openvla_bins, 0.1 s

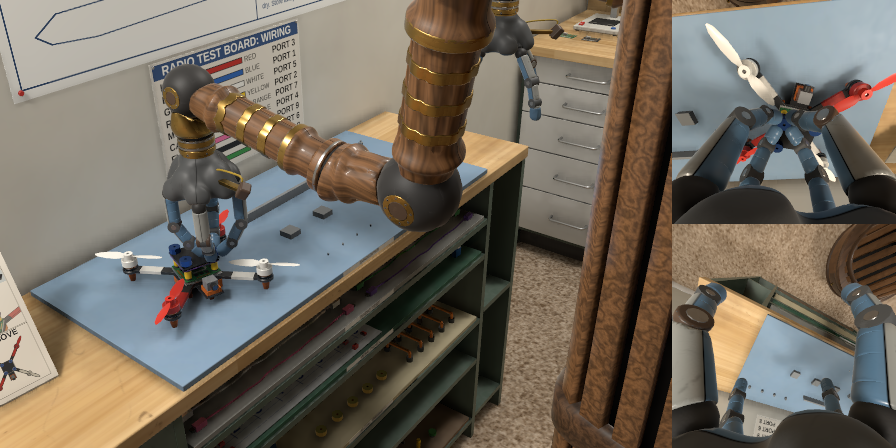R 343 -269 1546, 3 87 49, -83 30 -47, 195, tips 0 -110 179, 109 0 179, 0 109 179, -109 0 179. L -215 40 1257, 4 87 49, 3 49 -87, 14, tips 0 17 179, 17 0 178, 0 -16 179, -17 0 178. Base. Camera 1598, -3 -87 -49

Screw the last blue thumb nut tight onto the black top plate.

128 128 128 128 128 128 255 128 128 128 128 128 128 128 128 128 128 128 128 128 128 128 130 162 147 0 128 128 128 128 128 128 128 128 128 128 128 128 128 128 128
